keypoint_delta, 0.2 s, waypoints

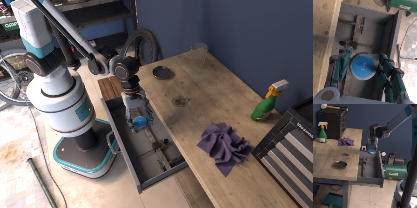R -70 672 451, 16 94 -31, -90 1 -43, 67. Camera 873, 0 77 64, 100 1 0

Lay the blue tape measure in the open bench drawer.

R484545493490501499509500504
